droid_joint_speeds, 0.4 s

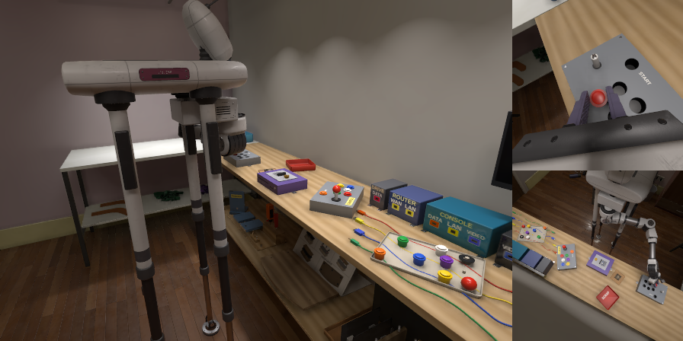R joints -109 93 100 88 127 56 -66, 526 656 75, 22 65 -73, 95 -32 0, 31. Torso joints 590. Base. Camera -168 -1051 525, 42 85 -31, 89 -45 -3

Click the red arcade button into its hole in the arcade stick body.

[0.01, -0.05, 0.03, -0.02, 0.06, -0.03, -0.03, 1.00, 0.000, 0.000, 0.000, 0.000]
